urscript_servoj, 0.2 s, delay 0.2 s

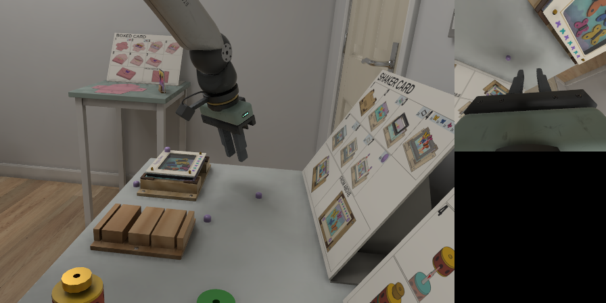R joints 53 46 15 87 -20 29 13, 535 -452 86, 28 -24 -93, 65 76 0, 27. Torso joints 468. Base. Camera -219 -504 342, 94 9 -32, 11 -99 5
servoj([0.9248, 0.7949, 0.2703, 1.5134, -0.3555, 0.4999, 0.2210])
rq_move(193)
set_torso([0.468])
set_base([0.000, 0.000, 0.0000])

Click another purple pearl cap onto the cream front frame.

servoj([0.9825, 0.8827, 0.2438, 1.4095, -0.3328, 0.5277, 0.1980])
set_base([0.000, 0.000, -0.0001])
